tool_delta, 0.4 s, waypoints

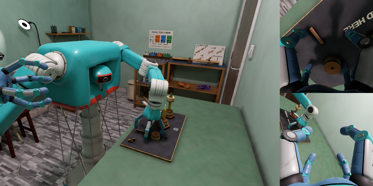R -239 141 390, 92 7 38, 38 1 -93, 76, tips 0 -45 123, 44 0 123, 0 44 123, -44 0 123. L 52 434 623, -14 99 4, 24 0 97, 98, tips 0 56 123, 56 0 123, 0 -56 123, -57 0 123. Base. Camera 469, 1 37 93, 100 -3 0

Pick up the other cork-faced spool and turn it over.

R500500500t500500500i500500500m500500500r500500500 L498502468507483525485t500491500i488500500m500512500r512500500 B500500500
